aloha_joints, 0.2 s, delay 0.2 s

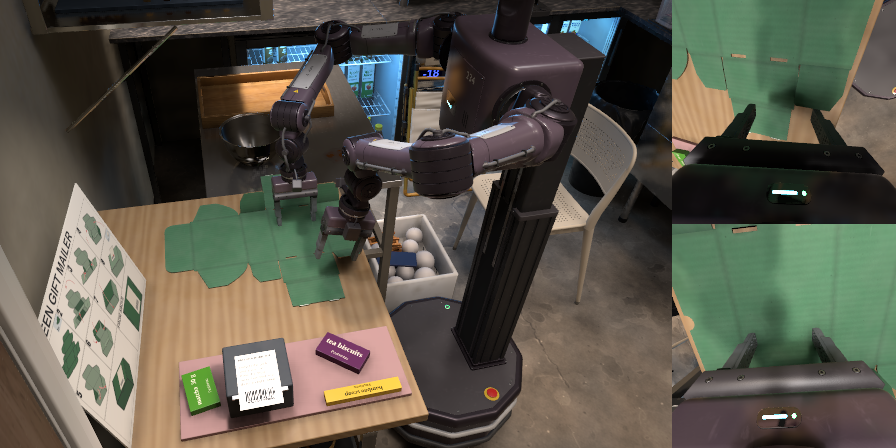R joints 81 28 -101 85 -68 -2 56, 497 -82 16, 0 14 -99, 100 1 0, 80. L joints 101 30 -121 116 -63 -16 83, 435 112 55, 26 2 -97, -97 1 -26, 80. Torso joints 777. Base. Camera 679 1021 955, -19 -73 -65, -97 23 3
[1.771, 0.515, -2.109, 2.019, -1.091, -0.287, 1.442, 0.73, 1.419, 0.491, -1.756, 1.489, -1.185, -0.032, 0.975, 0.73, 0.777, 0.000, 0.000, 0.000]

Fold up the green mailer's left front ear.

[1.812, 0.418, -2.046, 1.998, -1.133, -0.213, 1.549, 0.73, 1.396, 0.487, -1.766, 1.470, -1.151, -0.037, 0.959, 0.73, 0.774, 0.000, 0.000, 0.000]
